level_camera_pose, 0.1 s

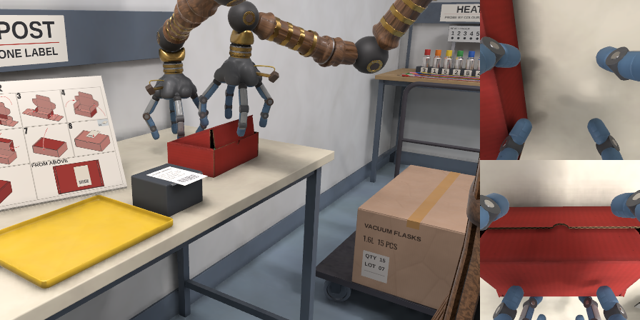R -14 281 1310, -8 100 5, -97 -7 -23, 145, tips 0 -82 179, 82 0 179, 0 83 179, -82 0 179. L -190 341 1419, 4 100 -3, -97 3 -24, 110, tips 0 65 179, 68 -1 179, 0 -65 179, -64 0 179. Base. Camera 1264, 0 29 96, 100 0 0
R497570578492600505403493477145t500500500i500500500m500500500r500500500 L452585605504600497403503476110t500500500i500500500m500500500r500500500 B500500500

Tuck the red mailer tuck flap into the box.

R500574575497600502403498477145i501499499 L452585605504600497403503475110i497501500
